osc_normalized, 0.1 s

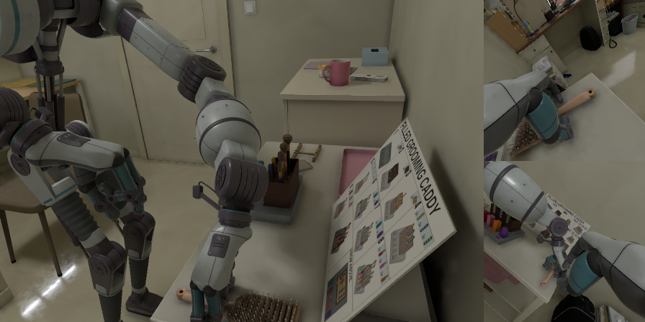R 491 -402 213, 22 5 -97, 95 20 22, 13, tips 21 34 153, 23 82 155, 9 55 93. L 644 -394 -1, 0 -1 -100, 4 100 -1, 18, tips 24 -31 133, 26 -85 134, 8 -54 93. Base. Camera 864 -794 528, -31 84 -44, 95 31 -7

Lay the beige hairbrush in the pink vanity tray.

[0.000, 0.000, 0.000, 0.000, 0.000, 0.000, 0.77, 0.000, 0.000, 0.000, 0.000, 0.000, 0.000, 0.000, 0.000, 0.000, 0.000, 0.000, 0.000, 0.000, 0.000, 0.000, 0.79, 0.000, -0.009, 0.000, 0.000, 0.012, 0.001, 0.000, 0.000, 0.000, 0.000, 0.000, 0.000]
